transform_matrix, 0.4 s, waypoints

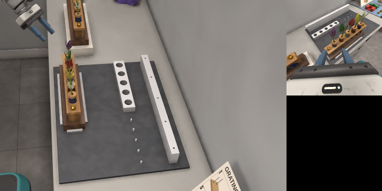R 426 293 223, 63 -44 -64, -57 -82 0, 50. Base. Camera 481 -999 1154, 21 68 -70, 98 -20 9
matrix: 0.526 -0.573 0.629 0.426 -0.365 -0.820 -0.441 0.293 0.769 0.002 -0.640 0.223; gripper: 0.050
base: 0.000 0.000 0.000

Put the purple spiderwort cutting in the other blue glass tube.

done
